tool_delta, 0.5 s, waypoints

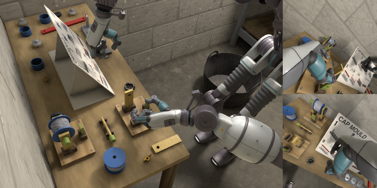R -105 736 843, 38 90 20, -80 43 -41, 15, tips 24 33 134, 26 83 135, 9 54 93. L 22 812 625, -65 26 71, 73 -4 68, 27, tips 24 -25 133, 25 -91 135, 9 -54 92. Base. Camera 933, 3 76 64, 100 -3 0

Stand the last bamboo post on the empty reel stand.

R500501500500500500499t500500500m500500500 L496504459545453477500t500500500i500500500m500500500 B500500500
